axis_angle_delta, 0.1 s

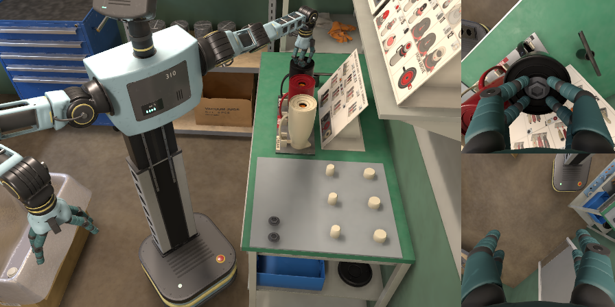R 380 -417 492, 0 0 -100, 0 100 0, 112, tips 19 -66 131, 19 66 131, -19 66 131, -19 -66 131. L -63 778 262, 0 0 -100, -19 98 0, 25, tips 18 21 131, 19 -20 131, -19 -21 131, -19 21 131. Base. Camera 1029 -362 1284, -58 38 -72, 58 81 -4

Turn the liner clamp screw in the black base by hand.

right position: 0.0 0.0 0.0; rotation: 0.65 0.76 0.02 0.1
left position: 0.0 0.0 -0.1; rotation: 0.00 0.00 1.00 10.1; gripper: 1.7; thumb: 0.0 -0.4 0.0; index: 0.0 0.5 0.0; middle: 0.0 0.5 0.0; ring: 0.0 -0.5 0.0
base: 0.0 0.0 0.0
